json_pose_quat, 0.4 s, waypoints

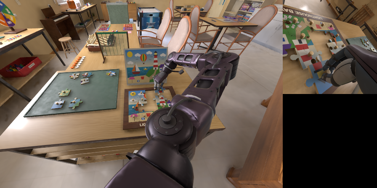R 214 -530 60, 0 0 -100, 41 91 1, 5, tips 13 30 104, 20 46 105, 5 49 105, -8 34 51, -18 34 46. Base. Head -60 48. Camera 89 -72 509, 34 -58 -74, -87 -50 0
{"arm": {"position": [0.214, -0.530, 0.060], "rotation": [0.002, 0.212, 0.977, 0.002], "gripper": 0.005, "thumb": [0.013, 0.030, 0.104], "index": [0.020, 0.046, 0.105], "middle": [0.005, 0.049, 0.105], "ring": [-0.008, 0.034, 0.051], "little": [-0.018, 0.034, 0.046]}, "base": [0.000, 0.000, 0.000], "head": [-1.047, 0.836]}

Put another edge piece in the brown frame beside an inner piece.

{"arm": {"position": [0.214, -0.530, 0.053], "rotation": [0.002, 0.192, 0.981, 0.003], "gripper": 0.000, "thumb": [0.014, 0.034, 0.103], "index": [0.020, 0.044, 0.105], "middle": [0.005, 0.048, 0.105], "ring": [-0.008, 0.035, 0.051]}}
